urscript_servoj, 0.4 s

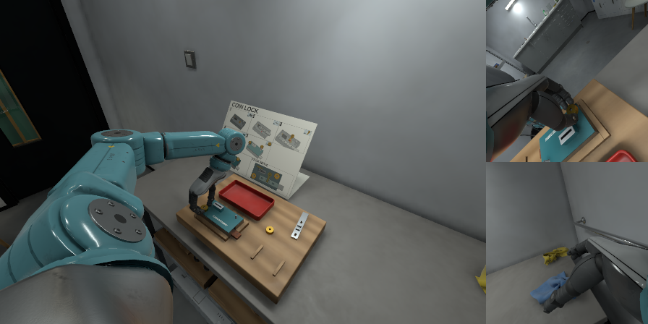R joints -3 26 29 140 61 -70 52, 425 -269 226, 36 77 -53, 92 -38 6, 96, tips 15 -12 123, 21 106 124, 4 106 125. L joints 44 78 -47 87 -89 115 17, 302 529 88, 0 0 -100, 98 17 0, 19, tips 16 -31 123, 24 -66 125, 6 -64 125. Torso joints 295. Base. Head 55 34. Camera 124 72 570, 48 68 -55, 82 -58 0
servoj([-0.0532, 0.4549, 0.5051, 2.4447, 1.0645, -1.2179, 0.8989]) # right
rq_move(0) # right
set_thumb([0.015, -0.012, 0.123]) # right
set_index([0.021, 0.106, 0.124]) # right
set_middle([0.004, 0.106, 0.125]) # right
servoj([0.7638, 1.3627, -0.8173, 1.5154, -1.5484, 2.0076, 0.2945]) # left
rq_move(206) # left
set_thumb([0.016, -0.031, 0.123]) # left
set_index([0.024, -0.066, 0.125]) # left
set_middle([0.006, -0.064, 0.125]) # left
set_torso([0.295])
set_base([0.000, 0.000, 0.0000])
set_head([0.9533, 0.5881])

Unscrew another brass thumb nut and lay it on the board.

servoj([-0.0537, 0.4548, 0.5056, 2.4456, 1.0648, -1.2180, 0.8989]) # right
servoj([0.7055, 1.4039, -0.7751, 1.3809, -1.3106, 1.8902, 0.6066]) # left
rq_move(248) # left
set_thumb([0.017, -0.043, 0.120]) # left
set_index([0.023, -0.060, 0.124]) # left
set_middle([0.006, -0.058, 0.123]) # left
set_base([0.000, 0.000, 0.0001])
set_head([0.9516, 0.5882])
